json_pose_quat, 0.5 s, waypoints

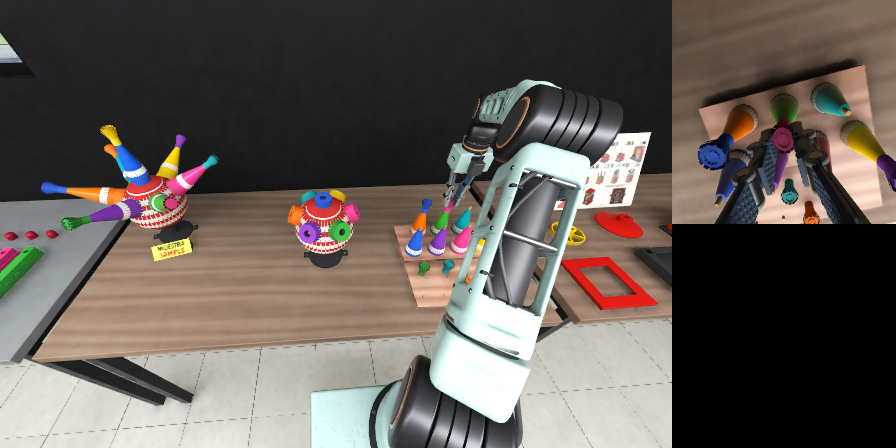R 583 -285 151, 1 0 -100, 0 -100 0, 19. Base. Camera -1 130 661, 70 -5 -71, -7 -100 0
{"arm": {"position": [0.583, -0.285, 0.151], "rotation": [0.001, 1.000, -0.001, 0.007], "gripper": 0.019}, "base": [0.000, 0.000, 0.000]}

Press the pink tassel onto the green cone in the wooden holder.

{"arm": {"position": [0.582, -0.284, 0.150], "rotation": [0.001, 1.000, -0.001, 0.003], "gripper": 0.040}}
